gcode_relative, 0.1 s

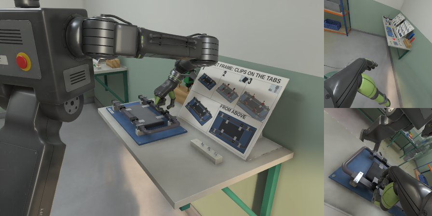R 412 -256 56, 1 0 -100, -76 64 -1, 9, tips 18 30 106, 18 64 108, 6 44 71, -10 40 63, -21 39 57. L 333 481 368, 57 -50 -65, -45 -85 27, 96, tips 15 12 123, 21 -106 124, 4 -106 125, -13 -107 122, -28 -104 102. Base. Camera -515 -598 467, 87 33 -37, 36 -93 0

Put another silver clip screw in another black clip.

T1 G91 G1 X0.0 Y0.0 Z0.0 A0.0 B0.0 C0.0 S9.0
T1 M100 (ring) 0.0 0.2 0.9
T1 M100 (little) 0.5 -1.0 1.0
